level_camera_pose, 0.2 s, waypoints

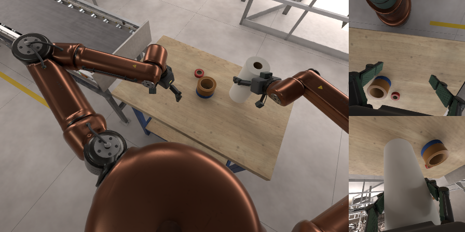R 360 628 507, -9 65 76, -99 0 -12, 103. L -37 672 453, 11 98 14, -78 0 62, 138. Camera 820, 0 90 43, 100 0 0
R590657377491565576401500488103 L491668363511598514422500562138

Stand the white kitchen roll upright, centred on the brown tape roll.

R574654384493565576400500491101 L491668363511598514422500563138
